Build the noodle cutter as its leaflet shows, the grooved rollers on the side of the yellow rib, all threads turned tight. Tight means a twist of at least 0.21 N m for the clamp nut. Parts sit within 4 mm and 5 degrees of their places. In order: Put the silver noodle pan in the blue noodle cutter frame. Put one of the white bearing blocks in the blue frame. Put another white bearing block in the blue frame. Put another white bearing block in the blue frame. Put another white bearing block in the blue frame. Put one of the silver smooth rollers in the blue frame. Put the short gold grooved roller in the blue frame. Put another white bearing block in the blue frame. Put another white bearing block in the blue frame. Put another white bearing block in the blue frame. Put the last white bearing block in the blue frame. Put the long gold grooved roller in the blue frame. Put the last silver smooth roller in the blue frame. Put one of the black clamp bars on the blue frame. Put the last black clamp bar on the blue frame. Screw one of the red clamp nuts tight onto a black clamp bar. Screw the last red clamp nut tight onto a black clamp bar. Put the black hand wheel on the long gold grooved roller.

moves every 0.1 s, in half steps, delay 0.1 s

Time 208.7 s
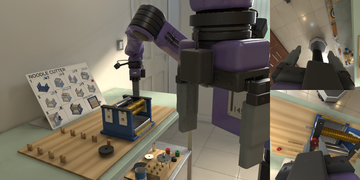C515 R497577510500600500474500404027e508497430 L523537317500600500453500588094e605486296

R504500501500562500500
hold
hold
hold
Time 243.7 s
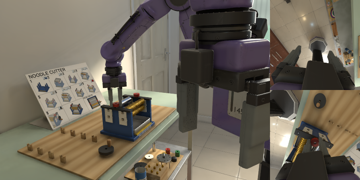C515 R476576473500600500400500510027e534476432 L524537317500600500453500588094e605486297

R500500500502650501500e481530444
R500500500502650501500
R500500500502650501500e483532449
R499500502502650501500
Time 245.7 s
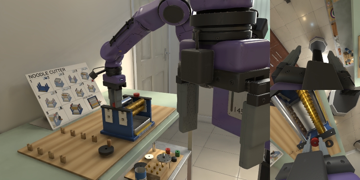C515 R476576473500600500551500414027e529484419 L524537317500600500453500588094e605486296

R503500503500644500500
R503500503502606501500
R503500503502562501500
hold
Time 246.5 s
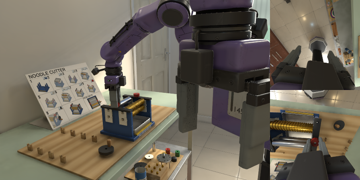C515 R476576473500600500476500403027e528486417 L523537317500600500453500588094e605486296

R503500503500408500500
R502500501500372500500e511478526
R500500500500356500500
R500500500500352500500
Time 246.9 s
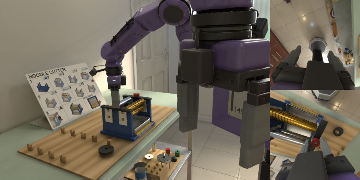C515 R476576473500600500521500402038e529483421 L524537317500600500453500588094e605486296

R500498500500350500500
R500498500500350500500e516474538
R500498500500350500500
R500500500500350500500
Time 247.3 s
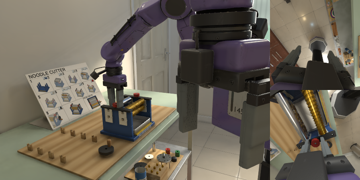C515 R476576473500600500586500448038e532479427 L524537317500600500453500588094e605486296

R500500500500348500500
R500500500501348498500
R500500500501348498500
R500500500500350500500e513482541
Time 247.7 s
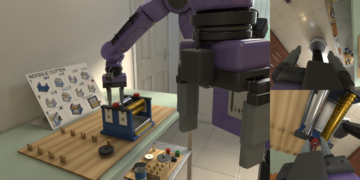C515 R476576473500600500596500527038e535474436 L524537317500600500453500588094e605486297

R500500500500350500500e509490526
R501500498500350500500e504496507
R501500498500350500500e502500501
R500498500500350500500e501498502
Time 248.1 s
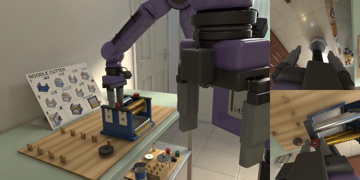C515 R476576473500600500546500589038e536473439 L524537317500600500453500588094e605486296

R500498500500350500500e501500502
R499500502500350500500e501498504
R500500500500350500500e501500502
R500500500502350501500e500500500
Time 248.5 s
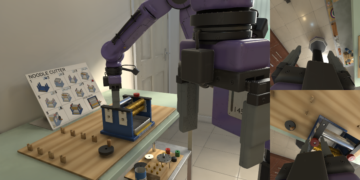C515 R476576473500600500467500594038e536473440 L524537317500600500453500588094e605486296

R500500500502348501500e499500498
R500500500502348501500e500500500
R500500500501350498500e498500499
R500500500501350498500e501500504
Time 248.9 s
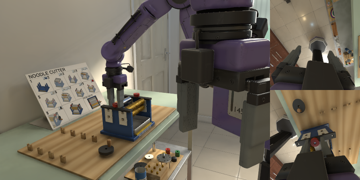C515 R476576473500600500408499540038e536473440 L524537317500600500453500588094e605486296

R500500500501350498500e501500504
R500500500500348500500e504498507
R500500500500356500500
R500500500500394500500
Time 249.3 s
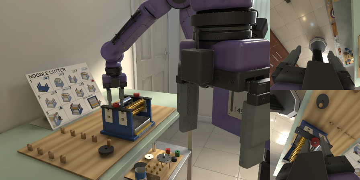C515 R476576473500600500408500461038e537473441 L524537317500600500453500588094e605486297

hold
hold
hold
hold
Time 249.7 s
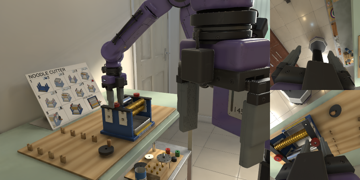C515 R476576473500600500428500431038e537472444 L524537317500600500453500588094e605486297

hold
R502498501500544500462e492506471
R502500501500590500500
R502500501500628500500
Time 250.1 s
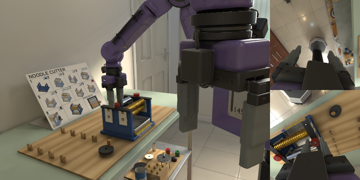C515 R476576473500600500421500438028e536473441 L524537317500600500453500588094e605486297

R502500501500644500500e480524432
R502500501500650500500
R502500501502650501500
R500500500502650501500e480530440
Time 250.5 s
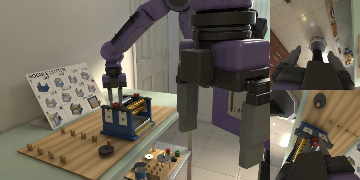C515 R476576473500600500400500510028e533476432 L523537317500600500453500588094e605486296

R500500500502650501500
R500500500502650501500e482532447
R499500502502650501500
R499500502499650502500e485532458
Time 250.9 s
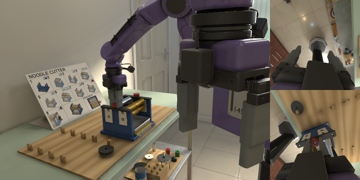C515 R476576473500600500439500579028e531481424 L524537317500600500453500588094e605486296

R499500502501650502500
R499500502501652502500e493516479
R499500502502652501500
R499500502502652501500e500500500
